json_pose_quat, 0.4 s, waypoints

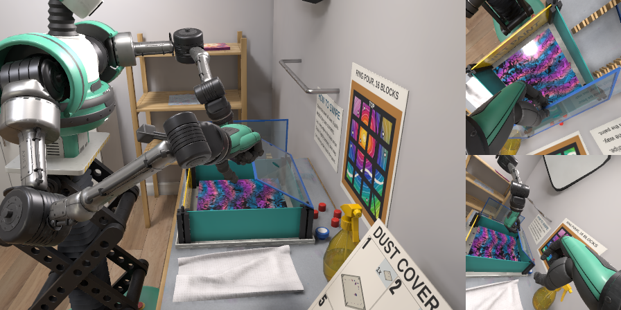R 448 -348 299, 24 41 -88, 44 76 47, 17, tips 15 24 124, 16 69 126, 7 44 74, -10 40 66, -21 39 60. L 506 -34 198, 86 9 -50, 50 2 87, 0, tips 15 -42 124, 23 -53 125, 6 -54 125, -10 -43 56, -22 -42 51. Base. Camera 414 -1032 613, 3 92 -39, 100 -4 -2
{"right": {"position": [0.448, -0.348, 0.299], "rotation": [0.065, 0.254, 0.936, 0.234], "gripper": 0.017, "thumb": [0.015, 0.024, 0.124], "index": [0.016, 0.069, 0.126], "middle": [0.007, 0.044, 0.074], "ring": [-0.010, 0.040, 0.066], "little": [-0.021, 0.039, 0.060]}, "left": {"position": [0.506, -0.034, 0.198], "rotation": [0.329, 0.589, 0.635, 0.376], "gripper": 0.000, "thumb": [0.015, -0.042, 0.124], "index": [0.023, -0.053, 0.125], "middle": [0.006, -0.054, 0.125], "ring": [-0.010, -0.043, 0.056], "little": [-0.022, -0.042, 0.051]}, "base": [0.000, 0.000, 0.000]}

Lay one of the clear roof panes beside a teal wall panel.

{"right": {"thumb": [0.016, 0.024, 0.124], "ring": [-0.010, 0.041, 0.065], "little": [-0.021, 0.039, 0.059]}, "left": {"position": [0.490, -0.034, 0.168], "rotation": [0.346, 0.578, 0.632, 0.383], "thumb": [0.022, -0.088, 0.093], "index": [0.018, -0.028, 0.112], "middle": [0.004, -0.031, 0.110]}}
